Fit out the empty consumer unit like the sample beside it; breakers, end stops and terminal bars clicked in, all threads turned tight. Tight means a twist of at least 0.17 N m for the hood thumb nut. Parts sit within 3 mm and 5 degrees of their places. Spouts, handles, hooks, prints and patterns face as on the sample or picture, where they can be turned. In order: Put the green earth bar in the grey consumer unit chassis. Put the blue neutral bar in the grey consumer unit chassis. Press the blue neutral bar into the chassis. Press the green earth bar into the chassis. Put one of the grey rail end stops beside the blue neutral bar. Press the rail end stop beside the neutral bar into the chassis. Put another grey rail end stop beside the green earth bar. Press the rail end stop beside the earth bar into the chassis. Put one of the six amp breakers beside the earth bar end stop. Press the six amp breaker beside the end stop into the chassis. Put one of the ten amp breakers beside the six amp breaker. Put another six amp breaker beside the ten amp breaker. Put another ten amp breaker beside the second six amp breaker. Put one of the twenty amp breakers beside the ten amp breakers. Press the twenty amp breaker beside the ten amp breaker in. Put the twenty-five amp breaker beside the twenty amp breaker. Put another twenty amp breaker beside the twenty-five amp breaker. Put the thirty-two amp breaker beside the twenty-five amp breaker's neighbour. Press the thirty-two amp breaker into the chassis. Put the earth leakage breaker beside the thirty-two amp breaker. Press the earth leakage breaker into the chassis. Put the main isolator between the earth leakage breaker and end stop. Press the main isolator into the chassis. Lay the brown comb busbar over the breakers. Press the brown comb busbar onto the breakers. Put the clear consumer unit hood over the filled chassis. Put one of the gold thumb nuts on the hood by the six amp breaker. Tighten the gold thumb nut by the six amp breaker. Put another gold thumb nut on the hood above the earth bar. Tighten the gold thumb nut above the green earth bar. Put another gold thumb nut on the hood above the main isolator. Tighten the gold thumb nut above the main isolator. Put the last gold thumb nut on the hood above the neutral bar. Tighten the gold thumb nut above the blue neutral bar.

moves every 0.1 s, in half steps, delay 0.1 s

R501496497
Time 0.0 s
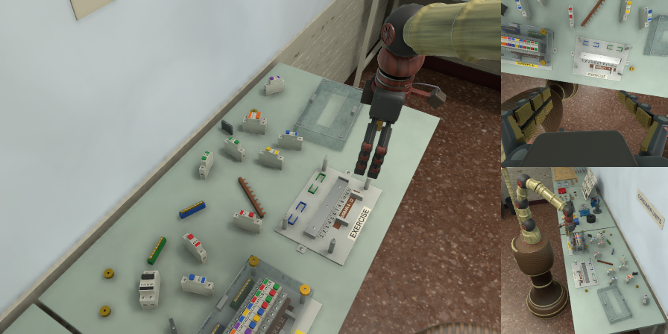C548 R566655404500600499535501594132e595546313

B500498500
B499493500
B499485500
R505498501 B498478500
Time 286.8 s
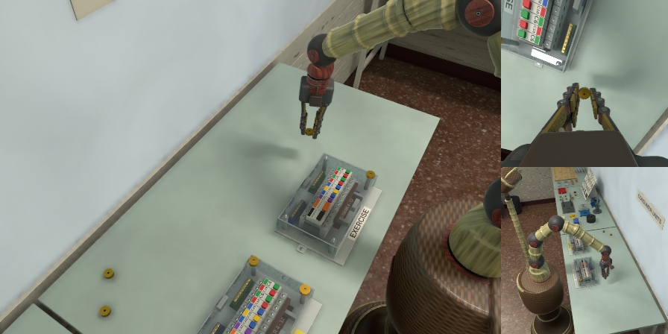C548 R550714484499600501400499504022e607584423

R542496445499416498500
R527500463499430498500
R524508470499454498500
R526516469500478500500
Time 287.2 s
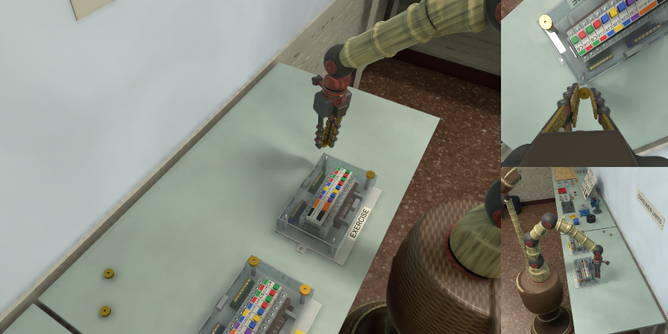C548 R558715473500600500414500449022e614579415

R519516477
R510512490500498500500
hold
hold
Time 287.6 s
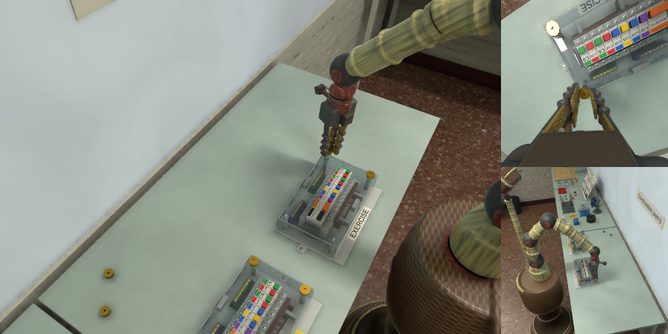C548 R561718469500600500417500444022e616579414

hold
R502496496
R502498496
R501506497
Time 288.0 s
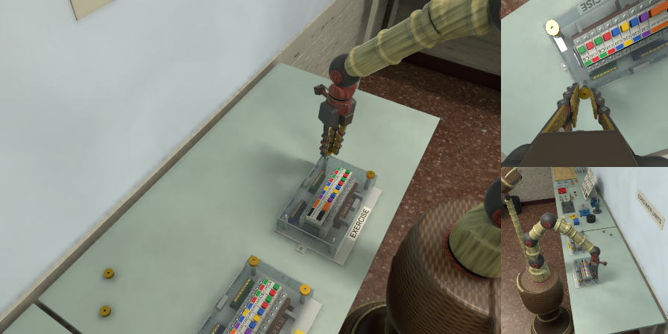C548 R561719469500600500417500444022e616579414

R499516498
R499520498
R501516497500508500500
R503508498500546500500
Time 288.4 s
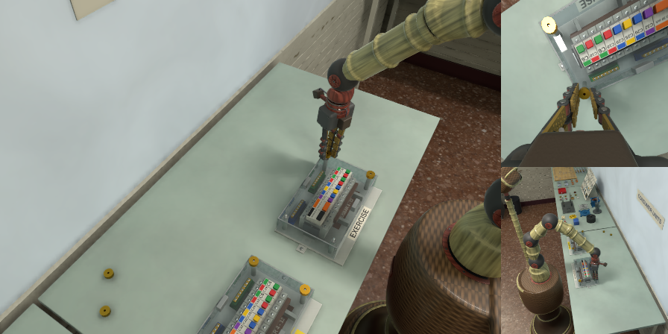C548 R561722469500600500417500444022e614580415

R503500498501588502500
R503496498501608502500
R503496498498612501500
R503496498498612501500
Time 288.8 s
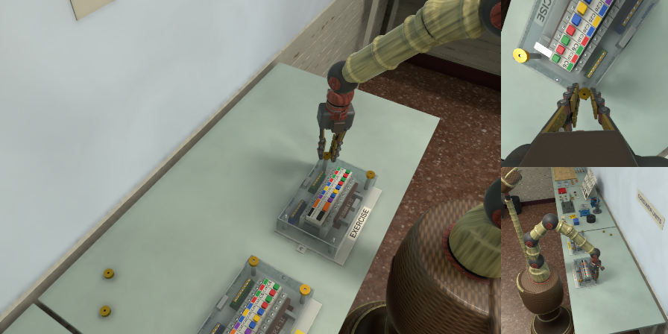C548 R561723469500600500400500505022e614580416

R503496498498612501500
R503496498499612503500
R503496498501612502500
R503496498500612500500
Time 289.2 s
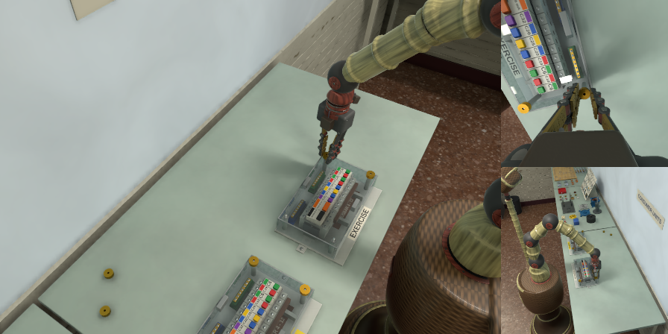C548 R561723469500600500437500577022e614580416

R503496498498612501500
R503496498498612501500
R503496498498612501500
R502496496498612501500
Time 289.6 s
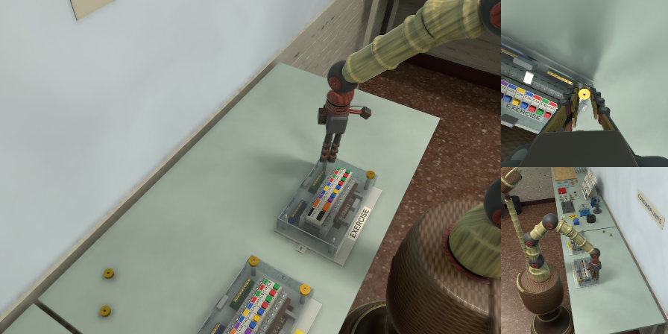C548 R561723469500600500515500599022e614580416

R501496497498612501500
R501496497499612503500
R502496499499612503500
R502496499499612503500
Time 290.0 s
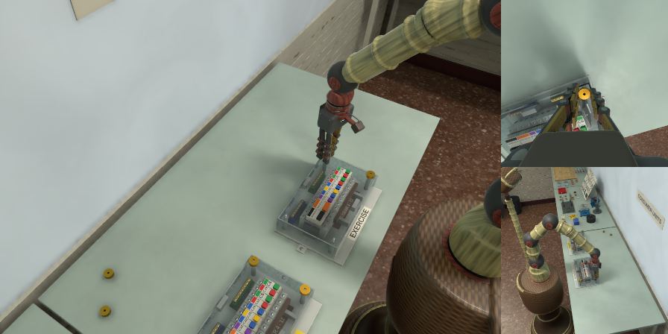C548 R561723469500600500583500556022e613580416

R502496499499612503500
R502496499499612503500
R502496499499612503500
R502496499499612503500
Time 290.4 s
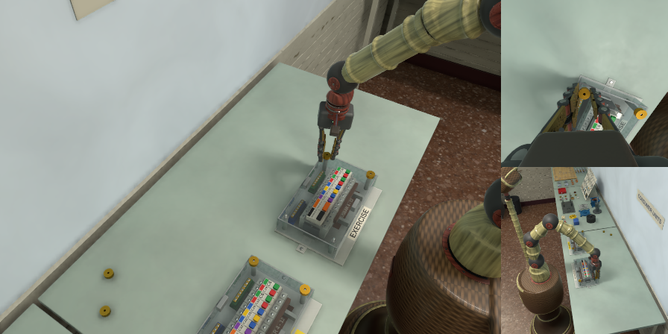C548 R561723469501600500597499476022e613581416

R502496499499612503500
R502496499499612503500
R502496499501612502507
R502496499501612502500
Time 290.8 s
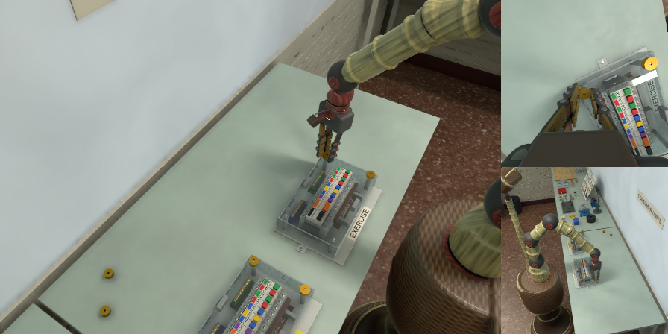C548 R561723469500600500547499412022e613581416

R502496499501612502500
R502496499501612502500
R502496499501604502500
R502496499501566502500
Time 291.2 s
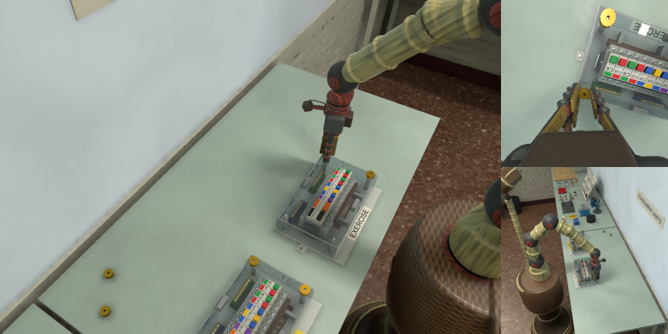C548 R561723469500600500467500406022e613581416

hold
R502496499500504500500
hold
hold
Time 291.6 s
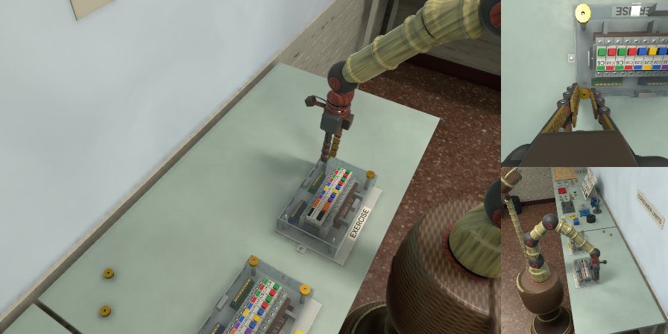C548 R561723469500600500449500414023e613580416

hold
R502496499500496500510
R502496499500494500500
R502496499500494500500
R502496499500488500500
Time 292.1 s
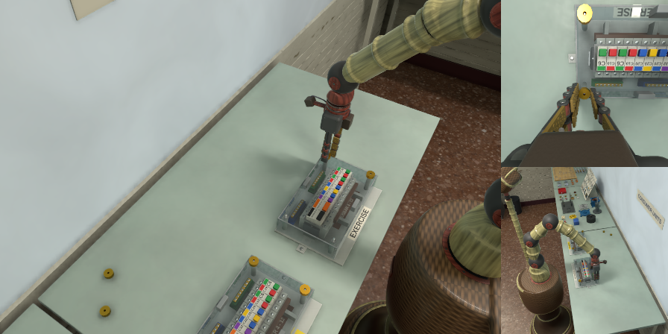C548 R561723469500600500451500413023e613581416

R502496499500452500500
R503496498502412499500
R503496498502392499500
R501496497500388500500
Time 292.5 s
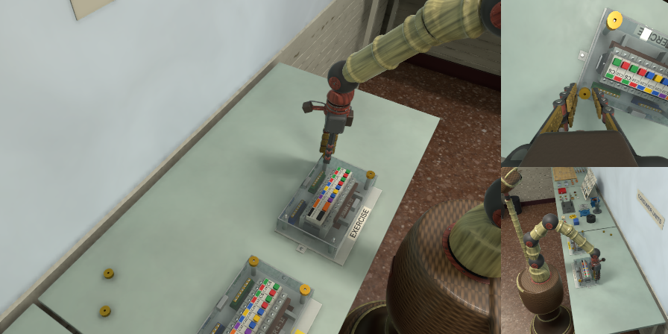C548 R561723469500600500494500400033e613580416

R501496497500388500500
R502498499502390499500
R503498498502390499500
R502498499502388499500
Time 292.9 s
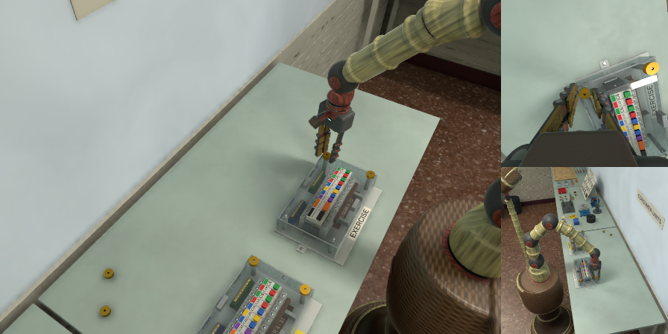C548 R561723469500600500570500428033e614580416

R502496499500388500500
R501496497500390500500
R502496499502390499500
R502498499502388499500
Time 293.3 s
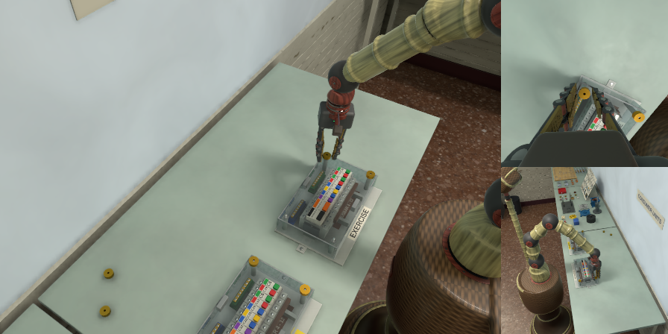C548 R561723469499600500600501503033e614580416

R502498499502388499500
R501498497502390499500
R502496496502390499500
R503496498501390497500
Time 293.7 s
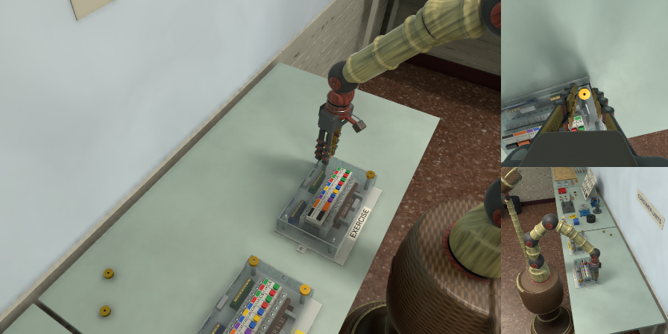C548 R561723469500600500566500575033e614580416

R502496499499388498500
R500496500500388500500
R502498499500390500500
R502498496502390499500
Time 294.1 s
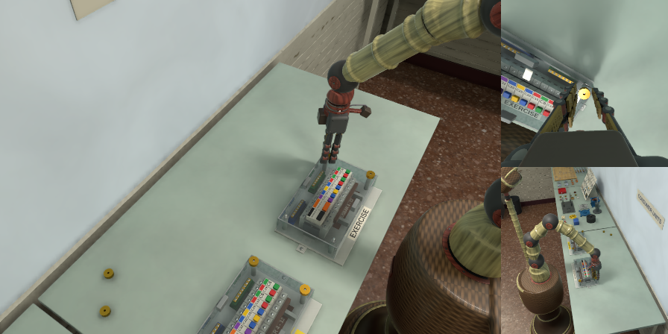C548 R561723469500600500489500599033e613580416

R501498497502388499500
R501496497502388499500
R502496499500390500500
R502496499500390500500
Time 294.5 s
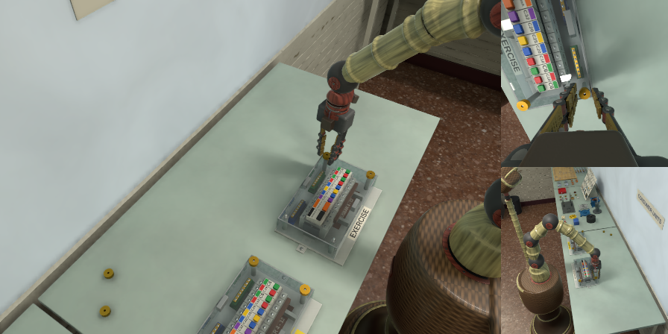C548 R561723469500600500419500559033e613580416

R502498499500388500500
R502498499502388499487
R503496498502390499500
R502496496500398500500
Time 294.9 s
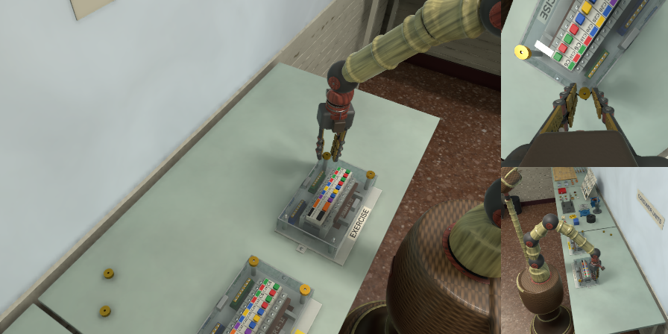C548 R561723469500600500402500480033e613581416

R501496497500436500500
R502498499500486500500
R502496499501546502500
R502496499501590502500
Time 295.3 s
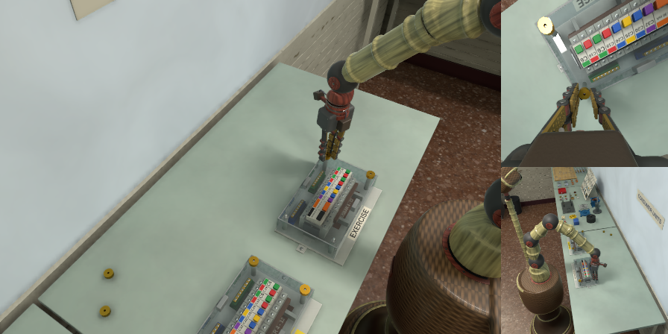C548 R561723469500600500413500450023e613580416

R502496499498608501500
R502496499498612501500
R502496499498612501500
R503496498500612500500
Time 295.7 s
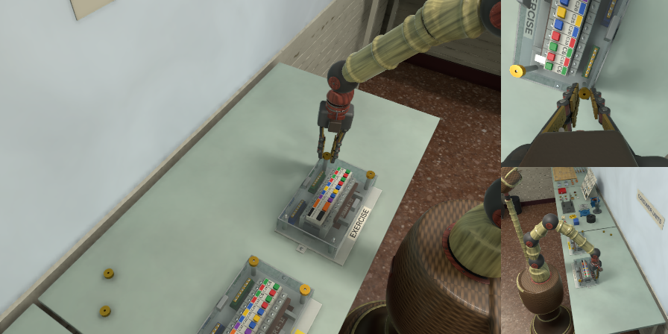C548 R561723469500600500404500527023e613580416

R503496498500612500500
R503496498500612500500
R503496498499612503500
R503496498499610503500
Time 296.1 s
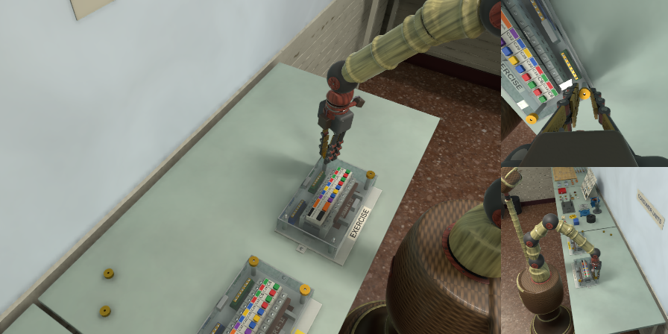C548 R561723469500600500455500590023e613580416

R503496498500610500500
R503496498499612498500
R503496498498612501500
R503496498498612501500
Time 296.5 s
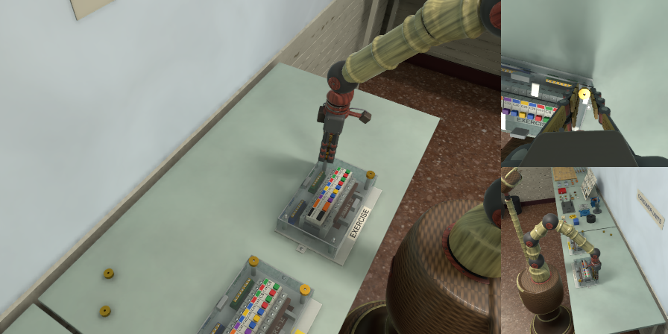C548 R561723469500600500536500593023e613580416

R503496498498612501500
R502496496498612501500
R501496497498612501500
R501496497498612501500
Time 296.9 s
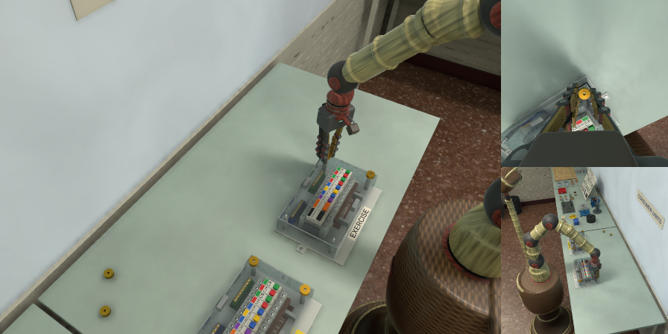C548 R561723469500600500593500536023e614580416

R502496499499610503500
R502496499501610502500
R502496499501612502500
R502496499498612501500
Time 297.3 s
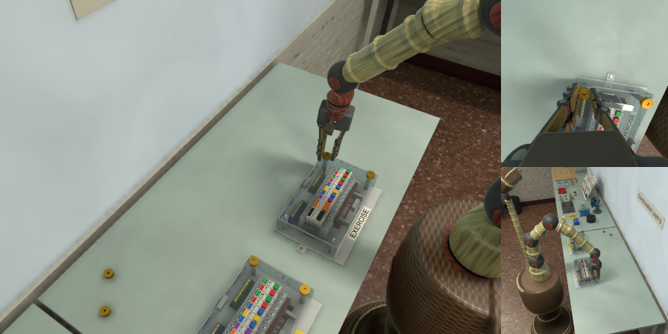C548 R561723469500600500590500456023e613580416

R502496499499612503500
R502496499501612502500
R502496499500612500500
R502496499500612500510
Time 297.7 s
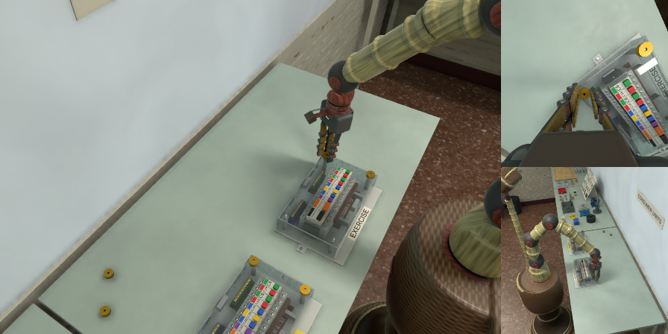C548 R561723469500600500528500404023e613580416

R502496499500612500500
R502496499500604500500
R502496499500564500500
R502496499501524502500
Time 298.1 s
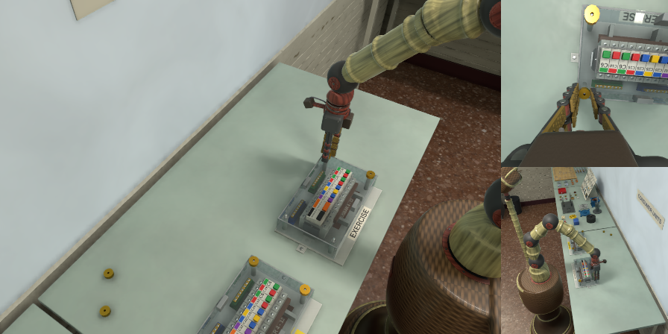C548 R561723469500600500453500412024e613580416

hold
hold
hold
hold
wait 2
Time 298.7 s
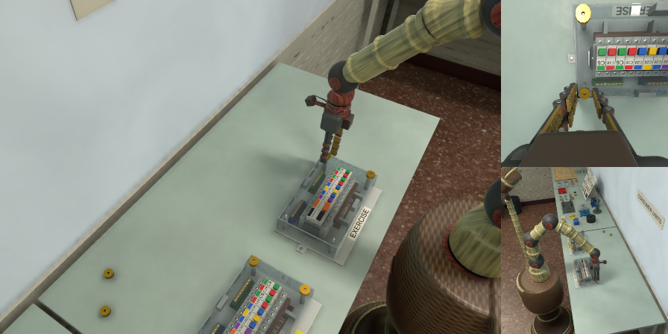C548 R561723469500600500449500414033e614580416

hold
R502498499
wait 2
R502496499
R502496499500492500500
R502496499500454500500
R501498497500412500500
R501498497502392499500
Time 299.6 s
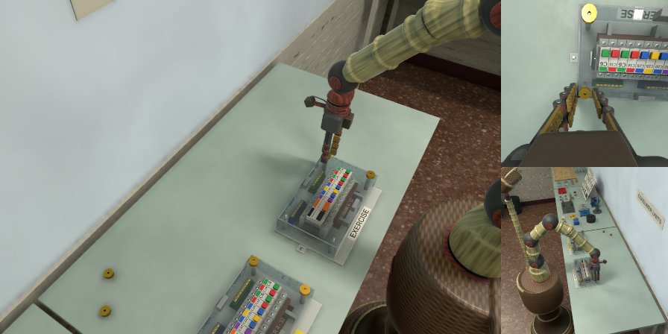C548 R561723469500600500462500408033e613580416

R502496499502388499500
R502496499502388499500
R502496499502388499500
R502498496499388498500
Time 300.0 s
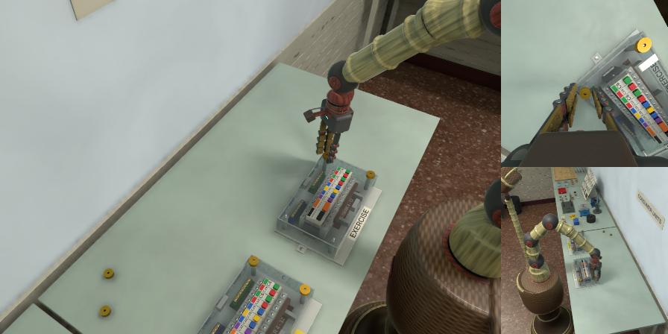C548 R561723469500600500541500409033e613580416

R502496496499388498500
R502498499502388499500
R502496499502388499500
R502496499500388500500
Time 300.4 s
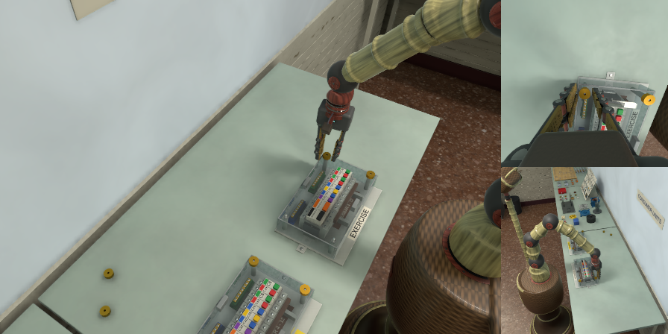C548 R561723469500600500595500469033e613580416

R502496499500388500500
R502498499502388499500
R501498497502388499500
R501498497500388500500
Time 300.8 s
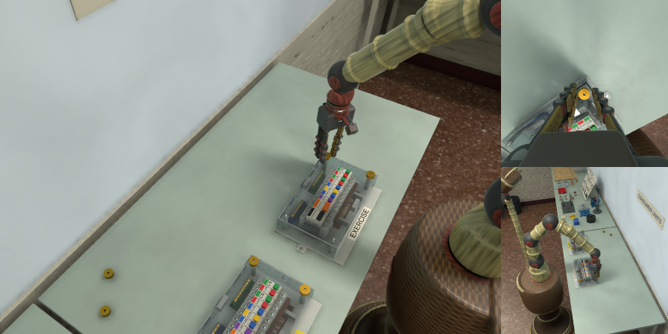C548 R561723469500600500587500550033e613580416

R502496499500388500500
R502496499502388499500
R502496499502388499500
R502498496502390499500
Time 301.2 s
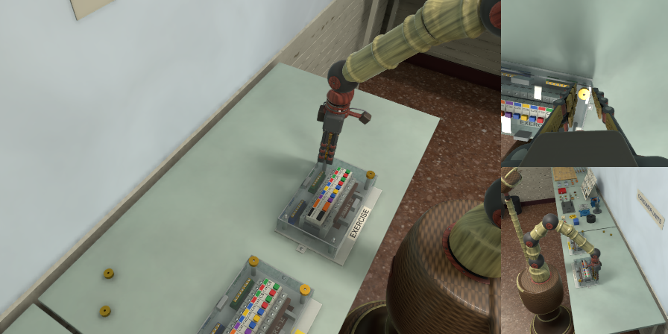C548 R561723469500600500521500598033e613580416

R502498499502390499500
R502498499502388499500
R502496499500388500500
R501496497500388500500
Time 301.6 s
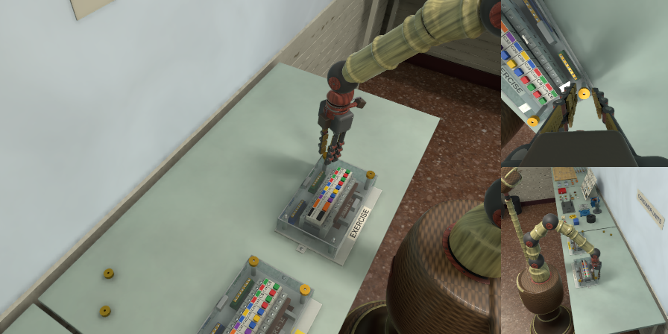C548 R561723469500600500442500581033e613581416

R502496499502388499500
R502498499502388499500
R502498496502388499487
R502496496500388500500
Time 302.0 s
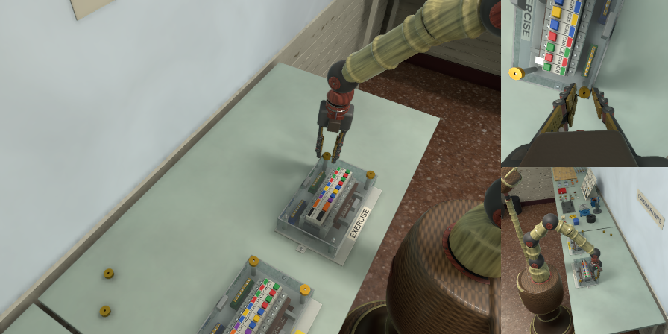C548 R561723469500600500401500512033e613581416

R502496499500396500500
R502496499500436500500
R502498499500486500500
R501496497500546500500
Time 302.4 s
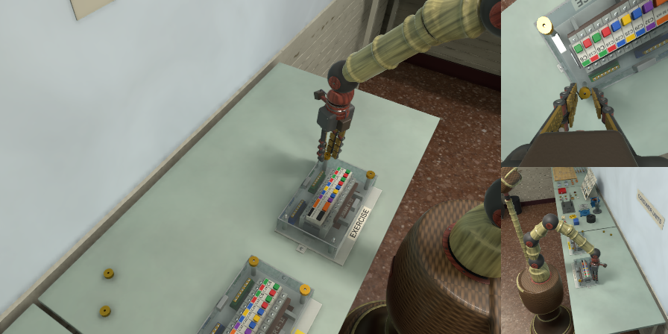C548 R561723469500600500416500446029e613581416

R502496499500590500500
R502496499500608500500
R502496499500612500500
R502496499501612502500
